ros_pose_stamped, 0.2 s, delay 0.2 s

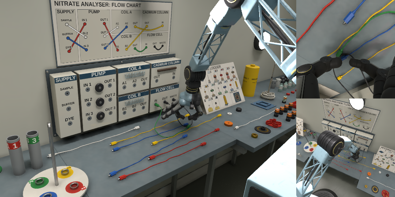R 735 -292 64, 15 -9 -98, 75 66 5, 16, tips 0 -21 158, 30 125 157, 0 19 161, -30 125 157. Base. Camera 13 701 652, 67 -65 -37, -68 -73 3
pose: {position: {x: 0.7347, y: -0.2921, z: 0.0642}, orientation: {x: 0.413, y: 0.906, z: -0.011, w: 0.090}}
gripper: {position: 0.0161}
thumb: {thumb_x: 0.0000, thumb_y: -0.0207, thumb_z: 0.1578}
index: {index_x: 0.0303, index_y: 0.1249, index_z: 0.1569}
middle: {middle_x: 0.0000, middle_y: 0.0187, middle_z: 0.1606}
ring: {ring_x: -0.0303, ring_y: 0.1249, ring_z: 0.1568}
base: {forward: 0.0000, left: 0.0000, turn_left: 0.000}

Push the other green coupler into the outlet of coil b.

pose: {position: {x: 0.7345, y: -0.2925, z: 0.0398}, orientation: {x: 0.415, y: 0.905, z: -0.011, w: 0.090}}
gripper: {position: 0.0166}
thumb: {thumb_x: 0.0000, thumb_y: -0.0210, thumb_z: 0.1584}
index: {index_x: 0.0303, index_y: 0.1243, index_z: 0.1566}
middle: {middle_x: 0.0000, middle_y: 0.0188, middle_z: 0.1605}
ring: {ring_x: -0.0303, ring_y: 0.1243, ring_z: 0.1568}
base: {forward: 0.0001, left: 0.0000, turn_left: 0.000}
